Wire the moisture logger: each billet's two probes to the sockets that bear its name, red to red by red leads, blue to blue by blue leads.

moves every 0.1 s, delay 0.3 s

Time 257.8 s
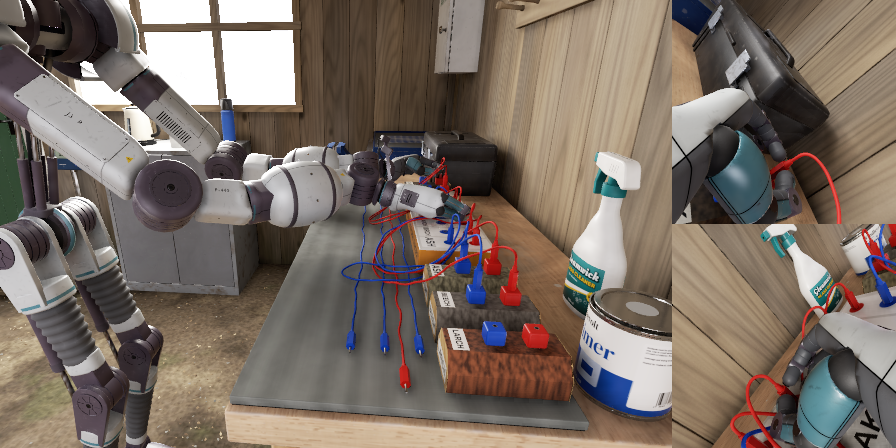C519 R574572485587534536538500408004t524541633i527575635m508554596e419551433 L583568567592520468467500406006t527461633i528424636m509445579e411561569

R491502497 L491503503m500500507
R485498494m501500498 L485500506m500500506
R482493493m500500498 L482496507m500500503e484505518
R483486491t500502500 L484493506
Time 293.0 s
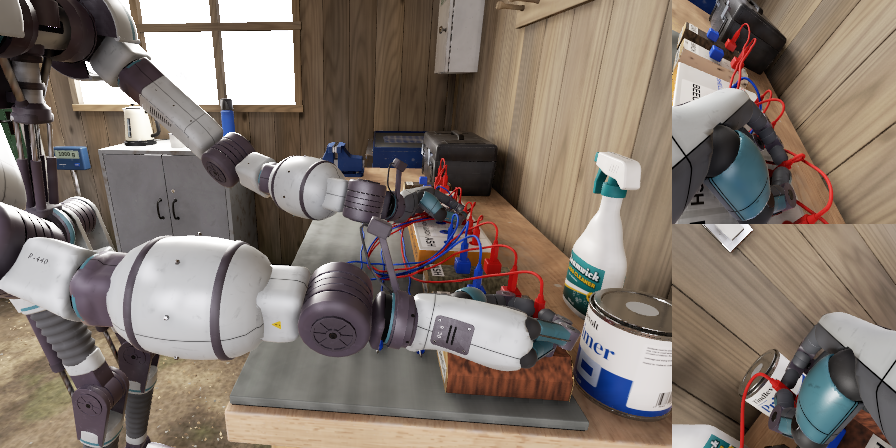C519 R562567358582520553555500416000t528546634i527571636m509556578e391550368 L572573469592534479478500403000t524454635i528430638m509444578e427549521

R500508502 Le504499505
R503509501 L501514501
R504510499
R503511498 L501514501
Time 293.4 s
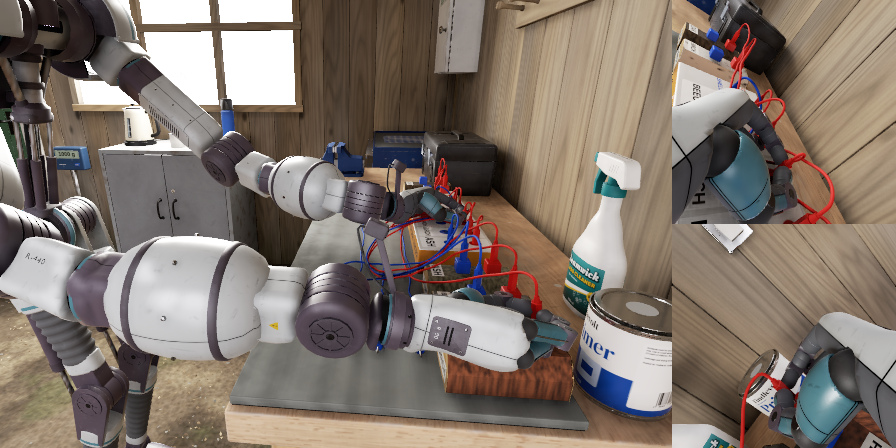C519 R561567359582519553555499416000t527547634i527571637m509556578e391551369 L572573469592534479477501403000t525454635i528430638m508444578e428548522

R502510497
R501511497
R500512497
R499513498
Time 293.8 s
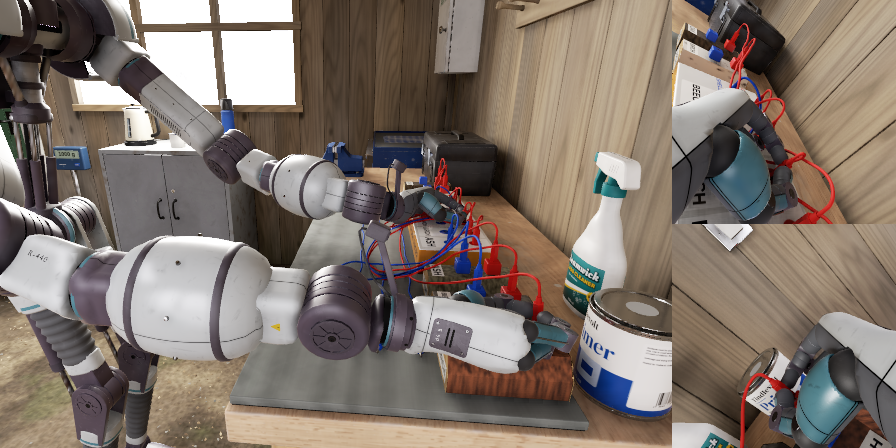C519 R562568359582520553555499416000t528546634i527571637m509556578e392549368 L572573469591534479477501403000t526454635i528430638m508444578e428548522

R499514500
R500512501
hold
hold
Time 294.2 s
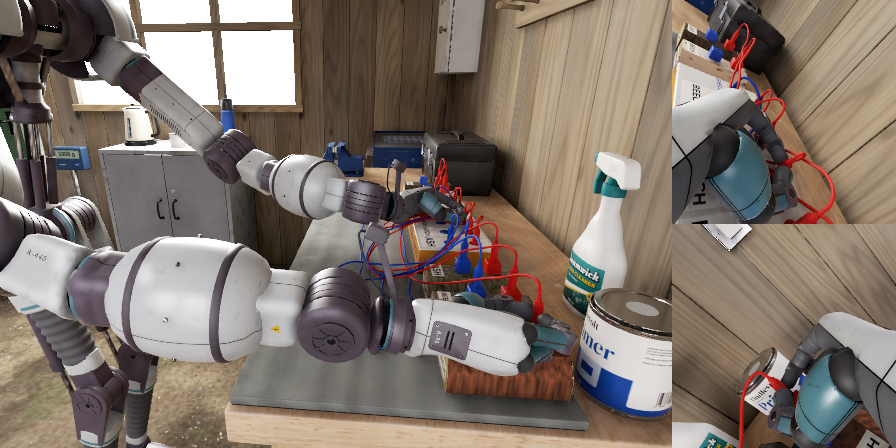C519 R562569359582520553555499416000t529547634i527572637m509556578e391549368 L572573469591534479477501403000t526454635i528430637m508444578e428548522

R501505497
hold
hold
R500504499 L501510501
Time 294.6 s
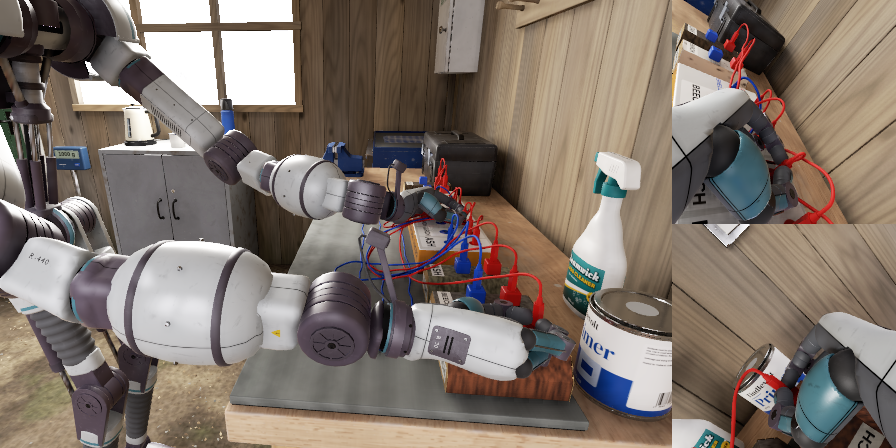C519 R562570359582520554555500416000t528548634i527572637m509556578e391550368 L572573469591535479477501403000t526454634i528430637m508444578e428548522

R501503500 L502507501
R501502500 L502504501
R501501501 L502503501
R501501501
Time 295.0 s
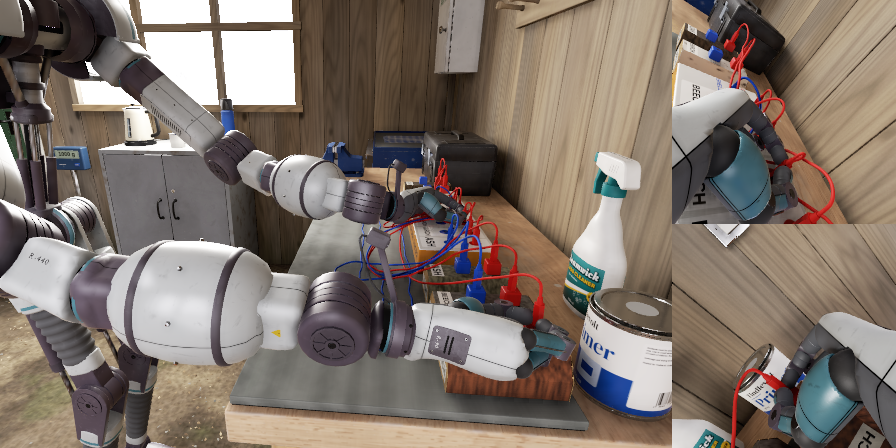C519 R562570359582520553555500416000t528548634i527572637m509556578e391551369 L572573469591535479477501403000t526454634i528430638m508444578e428549523

L501503501
hold
hold
R499504501
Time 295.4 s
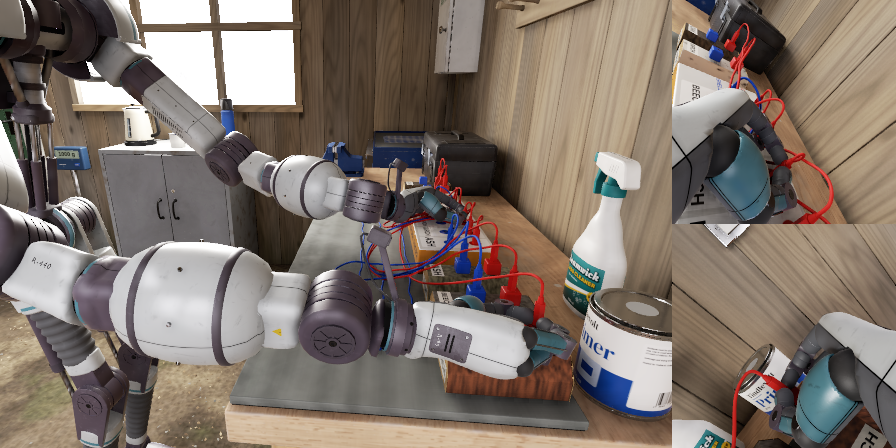C519 R562570359582520553555500416000t527547634i527571637m509556578e391552369 L572573469591535479478500403000t524454635i527430637m509444578e428549523

R498505501t501517490i504483489
Rt500506497i501494497 L501504501
Rt500499500i500501500
hold
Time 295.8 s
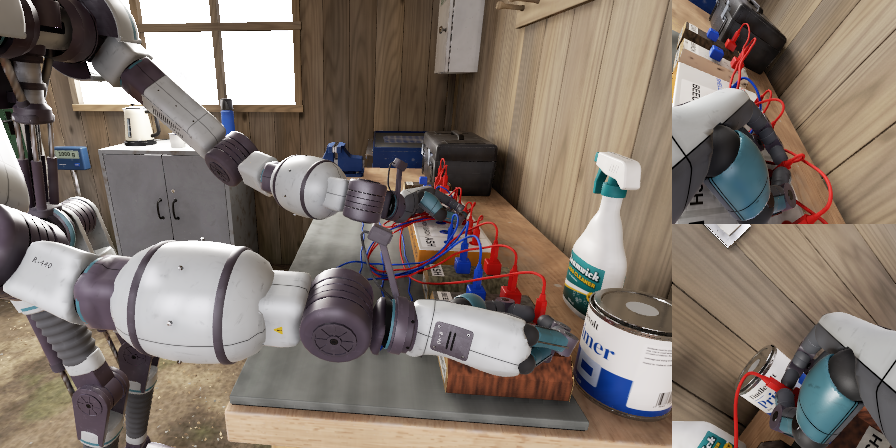C519 R562569359582520553554500416000t527547634i527571637m509556578e391552370 L573573469592534479478500403000t524454635i527430637m509444578e428549523

Rt501499500i500501500
Rt501498500i500501500
Rt501496500i500503500
Rt499493500i499507499m500499504
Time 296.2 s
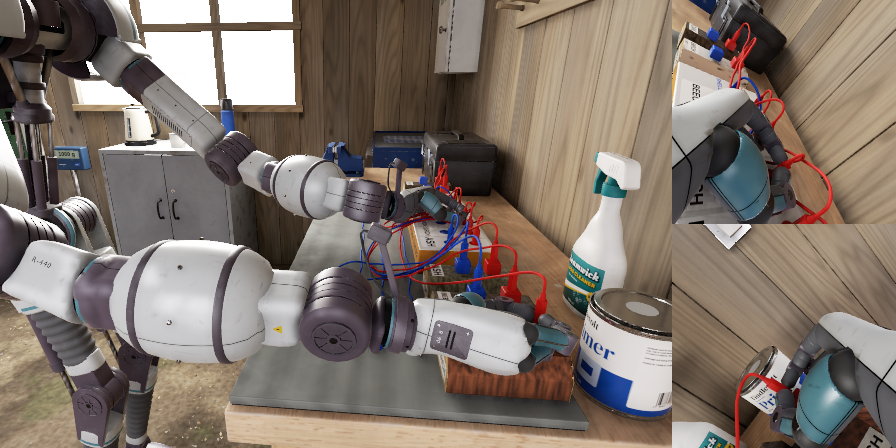C519 R562569359582520553554499416000t526546634i527573637m509556578e391551369 L573573469592534479478500403000t524454635i527430637m509444578e428549523

Rt498493499i499508498m500498508
Ri500504498m500498509
Rt498498499m500500506
Ri500498500m500500505
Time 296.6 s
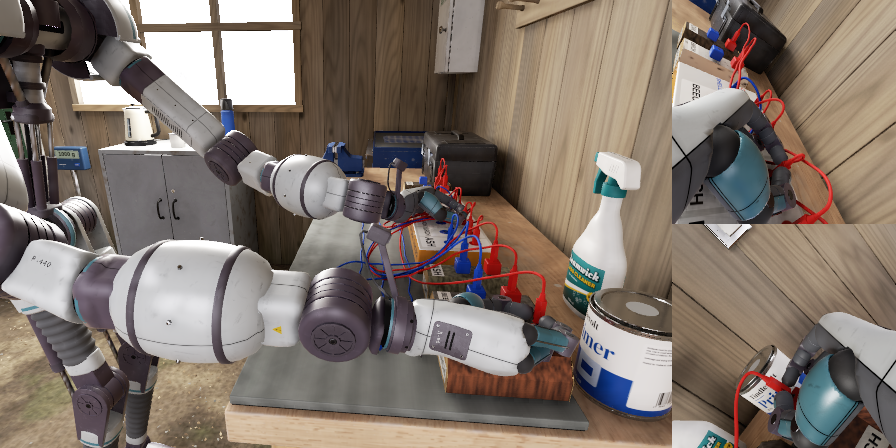C519 R562569359582520553555500416005t527541634i526577637m509555580e391551369 L572573469592534479478500403000t524454635i527430637m509444578e428549523

Rm500500506
hold
hold
hold
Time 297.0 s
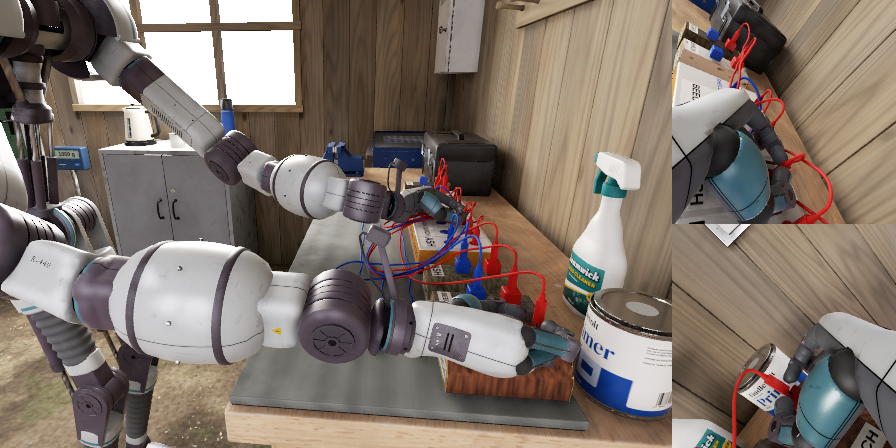C519 R562570360582520553555500416009t524538633i526579635m509554589e391551369 L572573469592534479478500403000t524454635i527430637m509444578e428549523

hold
hold
R501502501
R501503501
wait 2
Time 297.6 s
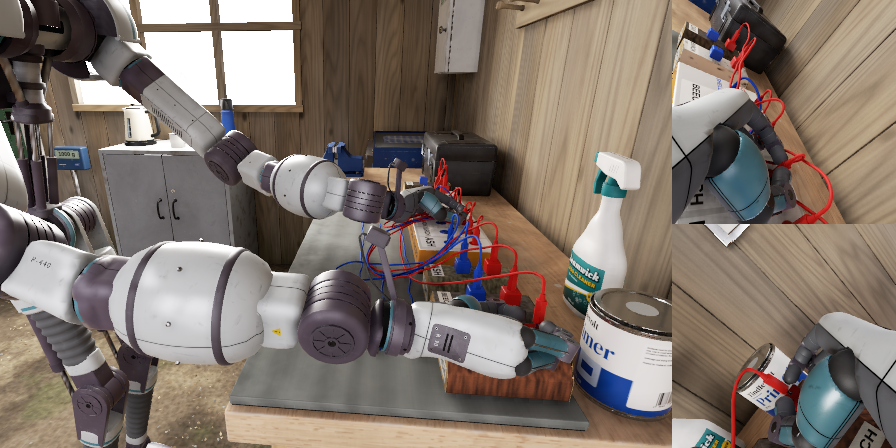C519 R562570360582520553555500416008t524538633i526579635m509554593e391551370 L572573469592534479478500403000t524454635i528430637m509444578e428549523

hold
R502498499 L500505501
R503494498 L500506502
R503489499 L499506502
R502486501
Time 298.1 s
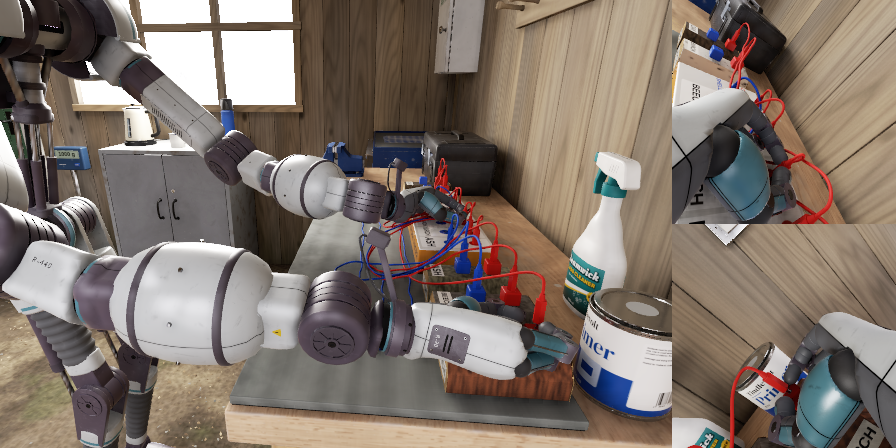C519 R562570360582520553555500416008t524538633i526579635m509554593e391551370 L572573469592534479478500403000t524454635i528430637m509444578e428549523

R503485502
R503486502
R502490501
R501496500
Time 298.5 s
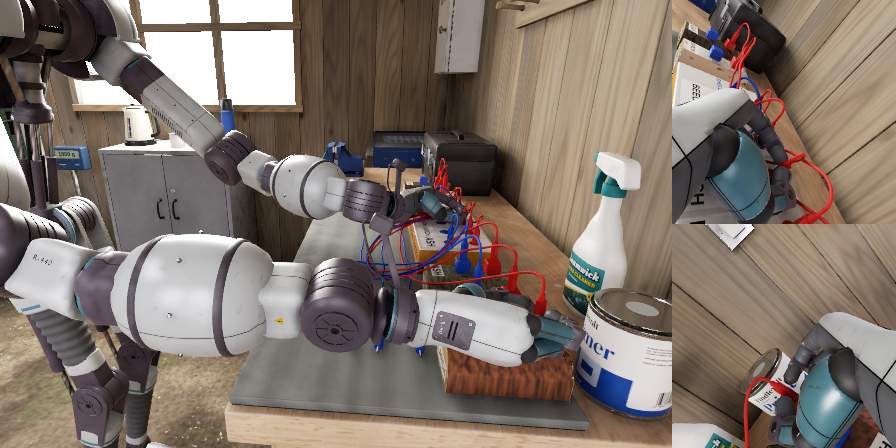C519 R563565360582520553555500416008t524538633i526579635m509554593e391552371 L572573469592534479477500403000t524454635i528430637m509444578e428549523

hold
hold
hold
hold
R501499500
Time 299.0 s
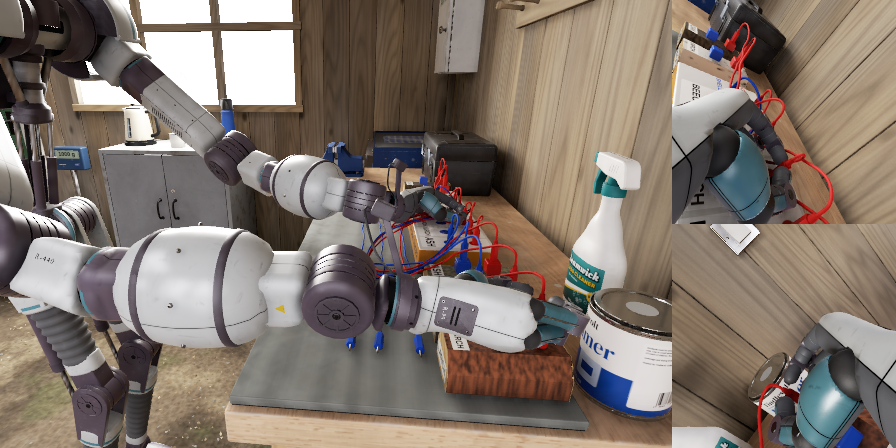C519 R563562360582520553555500416008t524538633i526579635m509554593e391552371 L572573469592534479477500403000t524454635i528430637m509444578e428549523

R502498500
R502498500
R501499500
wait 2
Ri500498500
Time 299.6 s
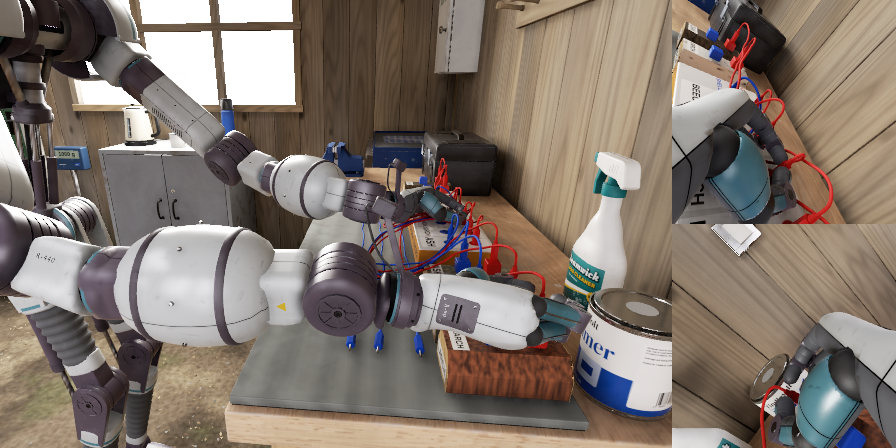C519 R563561360582520553555500416008t524538633i526579635m509554593e392552371 L572573469592534479477500403000t524454635i528430637m509444578e428549523

Rt500504500i501495500
hold
Rt500504500i501495500
Rt500503500i501495500
Ri500495500
Rt500503500i500495500
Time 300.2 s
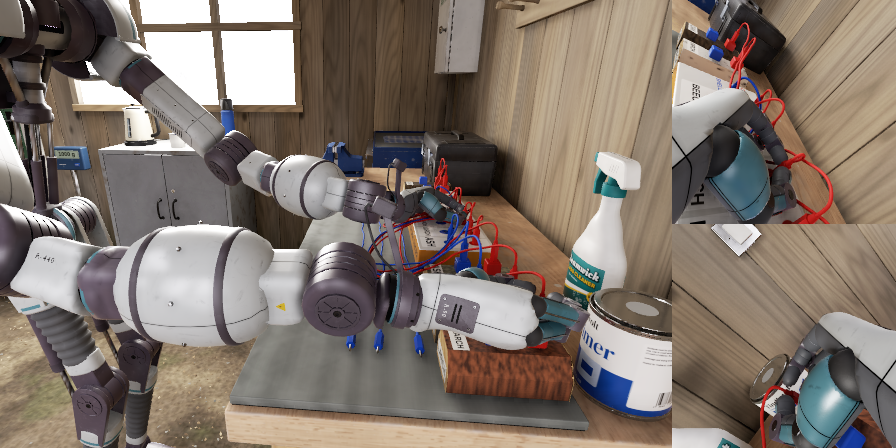C519 R563561360582520553555500416003t524541633i527574635m509554593e392552371 L572573469592534479477500403000t524454635i528430637m509444578e428549523

Rt500503500i500495500
Rt500504500
Rt500504500i500500499
Rt500503499i501496498m500500499
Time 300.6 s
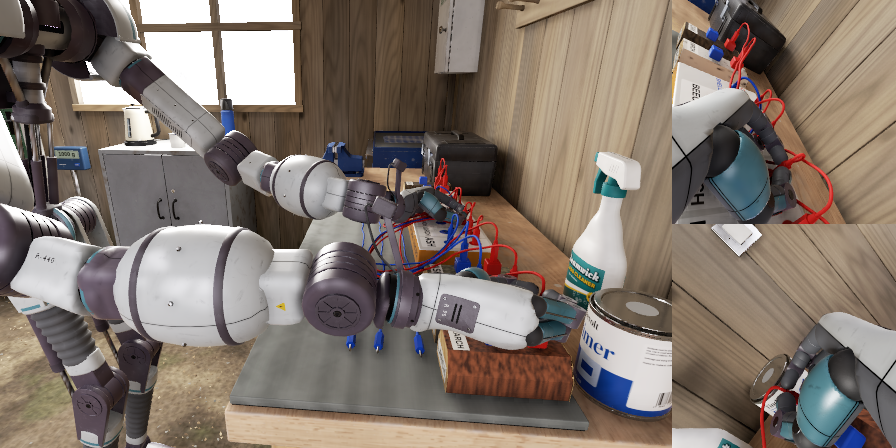C519 R563561360582520553555500416000t524544633i527569636m509554593e392552371 L572573469592534479477500403000t524454635i528430637m509444578e428549523

Rt501508496i502491495m500500497
Rt500504497i501493497m500500496
R501503499t500502498i500496498
R500505499m500500498
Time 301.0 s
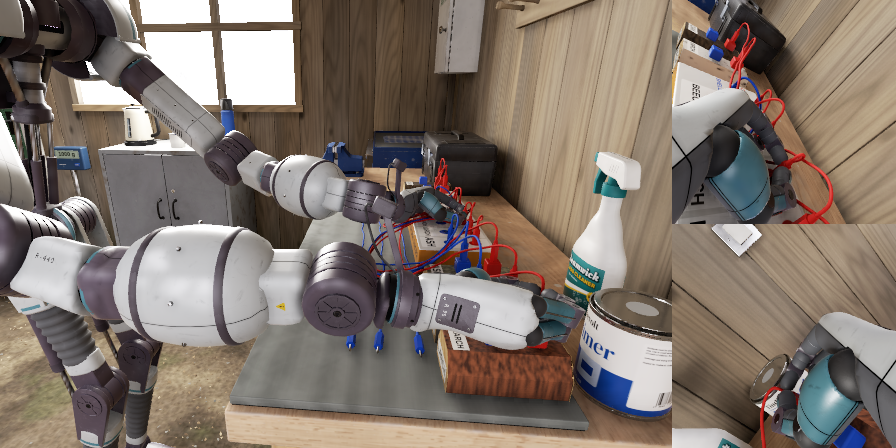C519 R563561360582520553555500416000t524547633i528567635m509554592e392552371 L572573469592534479477500403000t524454635i528430637m509444578e428549523

R500506498t500503499
R501507498
R501507498
R501508498t500505498i501495498
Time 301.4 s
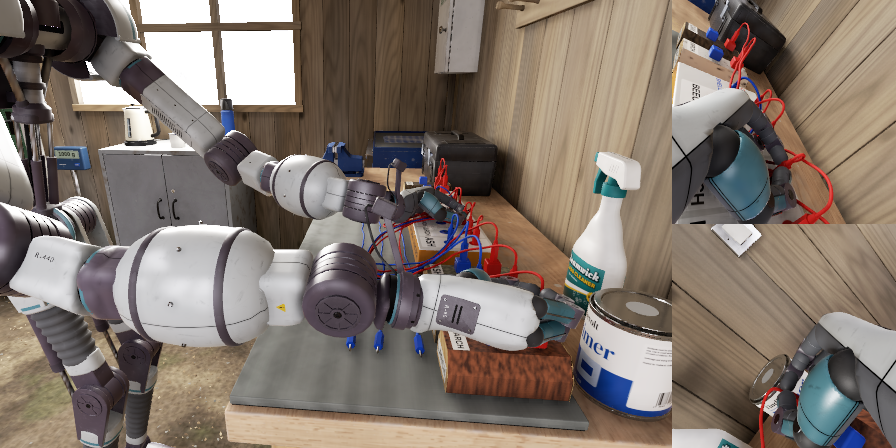C519 R563562360582520553555500416000t525546633i528566635m509554589e392551371 L572573469592534479477500403000t524454635i528430637m509444578e428549523

R500509498
R499510499
R499511500t499507497i501494497m500500498
R499511501
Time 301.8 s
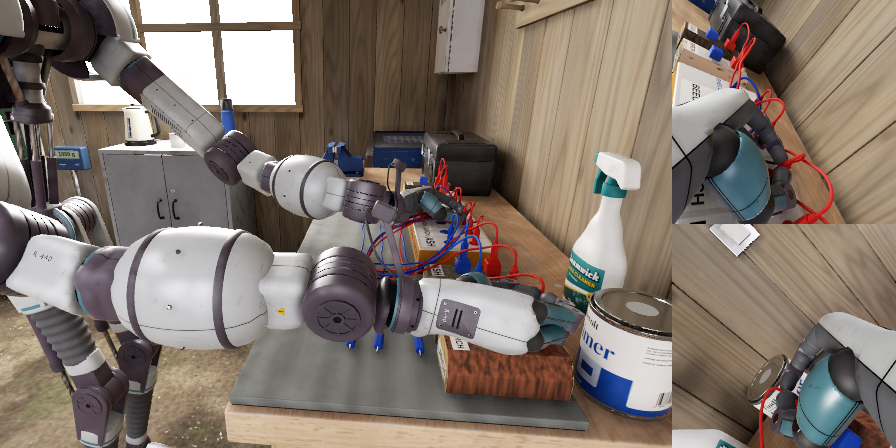C519 R563562359582520553555500416000t526545633i528566635m509554589e392550370 L572573469592534479477500403000t524454635i528430637m509444578e428548522

R500512502t498508497i501493496 L500506502
R500514502
R501514502t499508496i502491495m500500499
R502514502
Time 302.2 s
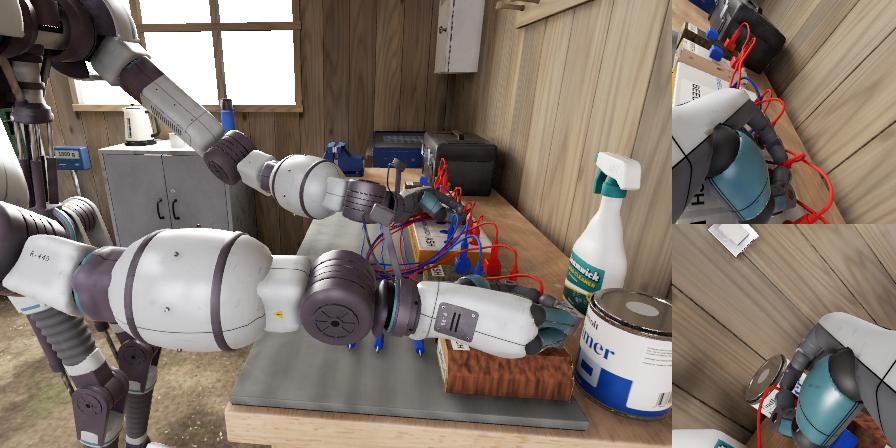C519 R563563359582520553554499416000t527546633i528566636m509554587e391551370 L572573469592534478477500403000t524454635i528430638m509444578e428548522

Rt499509496
R501510500t498510495i501490494m500500499
R501509500
Ri501489494m500500499
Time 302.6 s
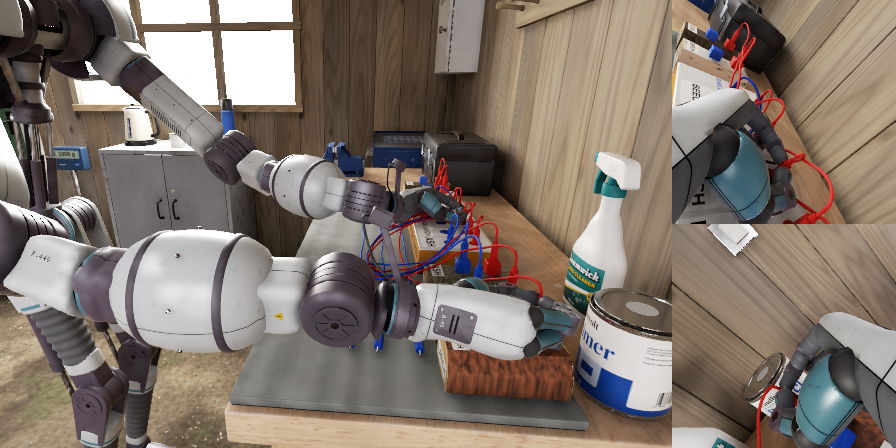C519 R563564359582520553554499416000t527546633i529566636m509554586e392551370 L572573469592534478477500403000t524454635i528430638m509444578e428549522

Rt499511494i502488493
hold
hold
R502510501t500513494i503487492m500501498
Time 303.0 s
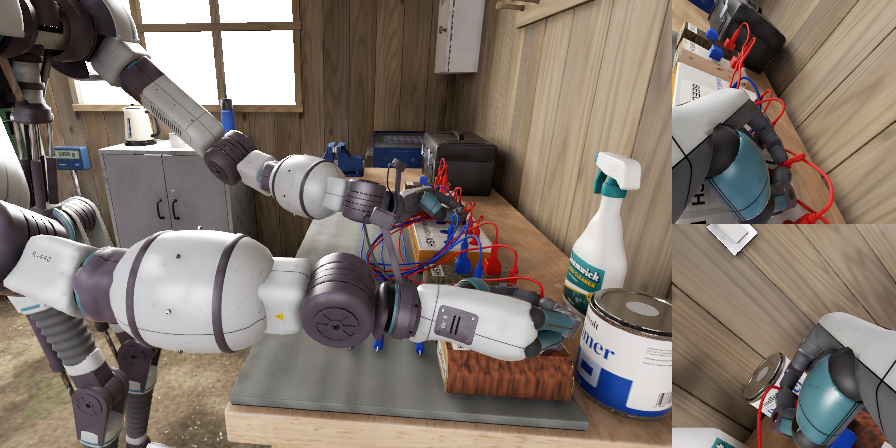C519 R563564359582520553554499416000t527546633i528566636m509554585e392551370 L572573469592534478477500403000t524454635i528430638m509444578e428549523

R503510502
R502511501t500514493i503486491
R501511499
R500511499
R499512500t500515492i503485490m500500499
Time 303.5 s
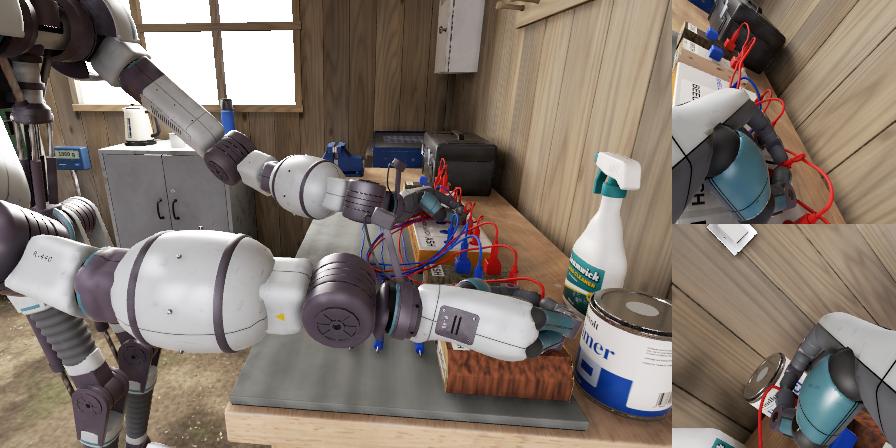C519 R563564359582520553554499416000t527547633i528566636m509555583e392550370 L572573469592534478477500403000t524454635i528430638m509444578e428549523

R499512502
R500512503t500516491i503484489 L500506502
hold
R501512501t500517491i503482489m500500499
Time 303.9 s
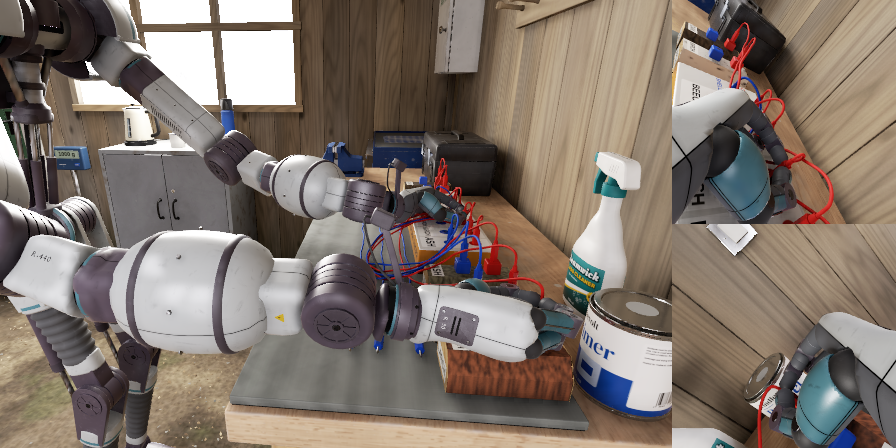C519 R563564359582520553554499416000t527547633i528566636m509555583e392551370 L572573469592534478477500403000t524454635i528430638m509444578e428549523

hold
Rt500518490i503482488
hold
Rt500519489i503481487m500500499
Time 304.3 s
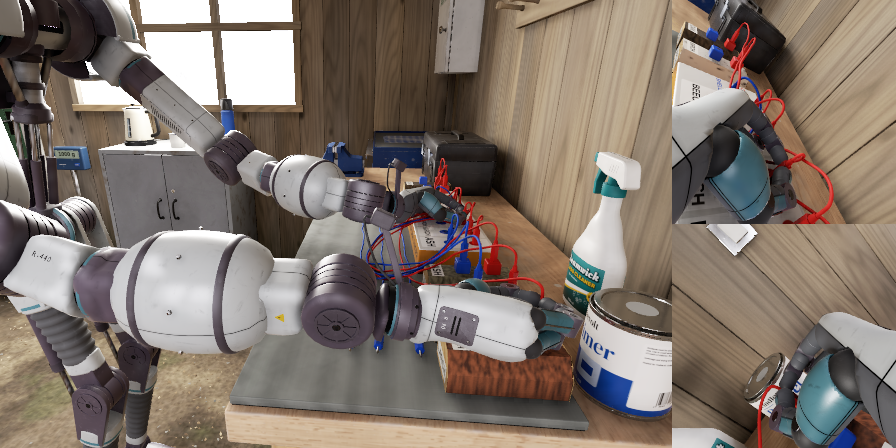C519 R563564359582520553554499416000t527547633i528566636m509555582e392550369 L572573469592534478477500403000t524454635i528430638m509444578e428549522

R501511501m500500498 Lt503476485
R501509501t500516491i503483489 L501505501t503479488i504520487
R501506501t499514493i502486491m500501498 L501504501t502482490i503518489
R501505501t499510495i502490494m500500501 L501504501t502486492i503514491m500501502
Rt498502498i500500497m500500507 Lt501496496i501504495m500501507
Rt497496500i498508499m500499513 Lt500503498i499497497m500503511
Rt497495500i497510500 Lt499504499i498495499m500500509
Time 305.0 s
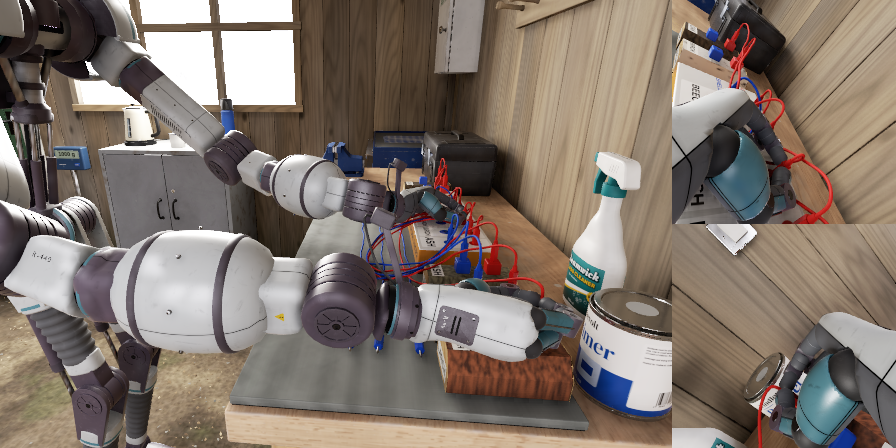C519 R563564359582520553555500416000t527547633i528566636m509556579e392551370 L572573469592534479477500403000t524454635i527430638m509444578e428549523

Rt497494501i498509501 L501504501t500505499i498496499m500499511
Rt497495501i499504501 Lt500503500i499497500m500497510
Ri499500500 Lt500501500i499499500m500497510
Ri499500500 Lt500501500i500499500
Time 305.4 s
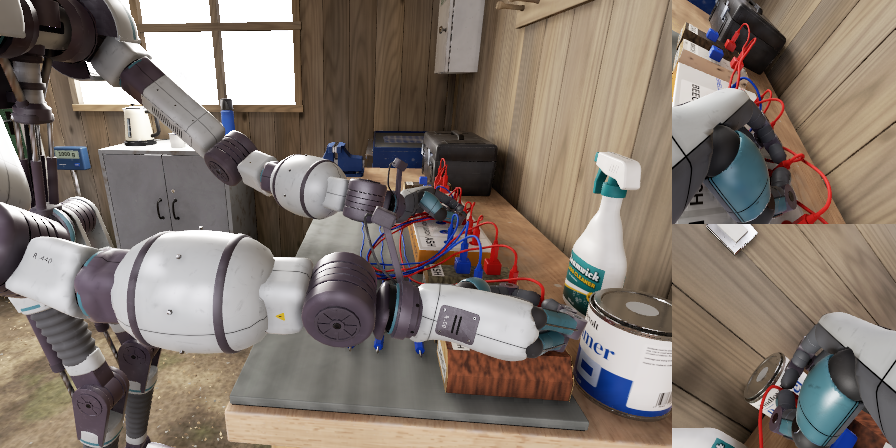C519 R563564359582520553555500416002t525542633i527575635m509555592e392551370 L573572469592534479478500403001t524458633i527425635m509447589e428549522

Rt501499500i500501500 Lt500501500i500499500
R499504500t501500500 L499506502500500500500
R496503499 L496505502i500499500
R493502496 L492503503
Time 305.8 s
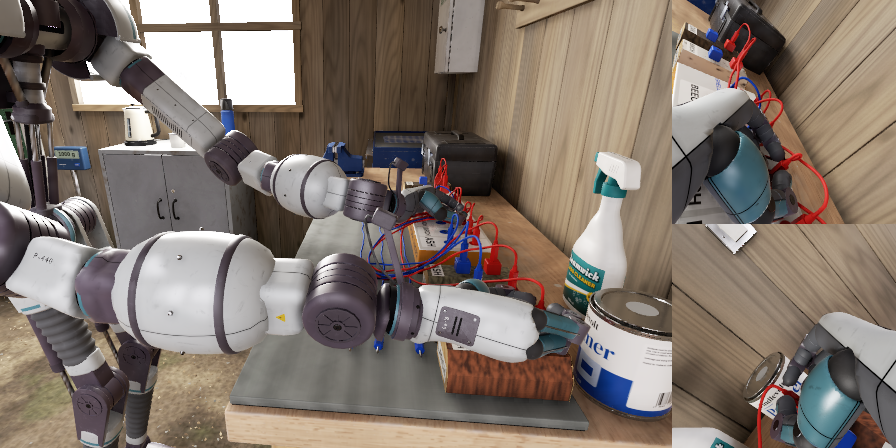C519 R563564359582520553555500416005t523539633i526576635m509555592e392551370 L573572469592534479478500403005t524459633i526423635m509445597e428548522

R488499493 L486499505m499499500
R484495490 L482494506
R483490492499499501500 L482485507500501500500m500501498e493511520
R485486494497498502500 L485479509502502501500i500501500m500502497e496507523
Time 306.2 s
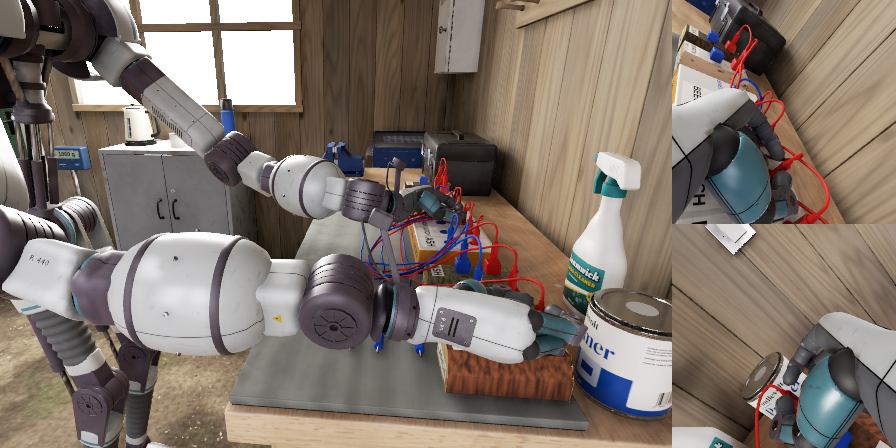C519 R561564358582520553554500416006t524540633i527577635m509555592e389552369 L571572470592534479478500403006t524460633i526423635m509444598e426551525

R485486497492497505500e485493480 L486476516506505504500m501502496e496506532
R483489498488495507500t500502500i500499500e483487473 L483477523510508507500t500499500e495506542
R482490500487494508500t500502499i500498499e483483471 L481479529512510508500i500501500m500500497e495504550
R482491502486493508500t500501500i500499500e484481472 L480481532513511508500t501497499i501503499m500501496e495500553
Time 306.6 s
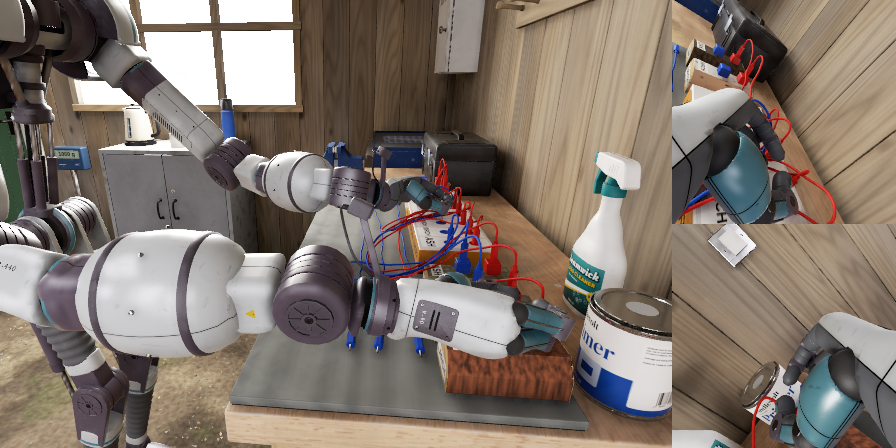C519 R554558354580526554556497417006t524540633i527577635m509555592e382552363 L563563474590538477474504403005t524460633i527423635m508445595e424555536

R481495503486493508500e485481473 L480485535513511509500t500501500i500501500m500500499e494497554
R481497504486493508500e486481475 L481488537513511509500t500498499i500502499m500500499e494494555
R482498504487493508500e487480476 L481491539513511509500t500500501i500499501m500500502e493491555
R482498505487494508500e488480478 L481493540513511509500t500500501m500500501e492487555
